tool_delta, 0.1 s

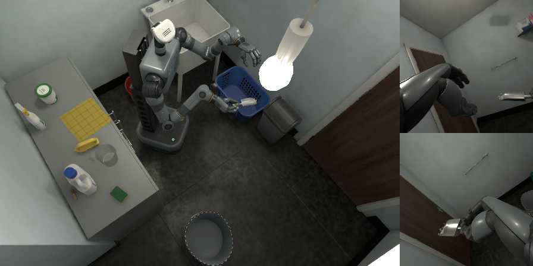R 326 1390 799, 94 23 26, 25 7 -96, 0, tips 17 37 123, 23 46 120, 6 57 124, -14 42 56. L 398 1262 1006, 35 68 -64, -55 71 45, 53, tips 17 -12 124, 27 -82 125, 6 -81 125, -16 -82 121. Base. Camera 1711, 6 92 39, 100 -7 0

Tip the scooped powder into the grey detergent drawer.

R500501498500500500500t507540476i499488493m500471479r500500500 L501500499500500500501t500501500i500500500m500501500r500500500 B501500525
